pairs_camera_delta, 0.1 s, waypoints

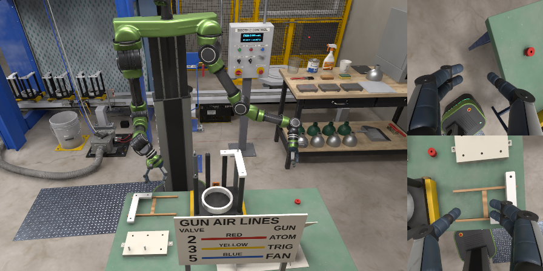R -252 250 1482, 3 97 22, -100 4 -1, 52, tips 0 -35 145, 12 34 147, -12 34 147. L 563 168 1721, 17 94 29, -42 34 -84, 43, tips 0 31 145, 12 -30 146, -12 -30 146. Base. Camera 1221, -2 -83 -56

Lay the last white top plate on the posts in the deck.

R: position x=-75 y=+48 z=+31 rotation rx=+1.1 ry=-1.0 rz=+0.8 thumb thumb_x=+0 thumb_y=+1 thumb_z=+0 index index_x=+0 index_y=+0 index_z=+0 middle middle_x=+0 middle_y=+0 middle_z=+0 | L: position x=+0 y=+0 z=+0 rotation rx=-0.1 ry=+0.1 rz=-0.2 grip=+1 thumb thumb_x=+0 thumb_y=+0 thumb_z=+0 index index_x=+0 index_y=+0 index_z=+0 middle middle_x=+0 middle_y=+0 middle_z=+0 | base forward=+0 left=+0 turn_left=+0.0
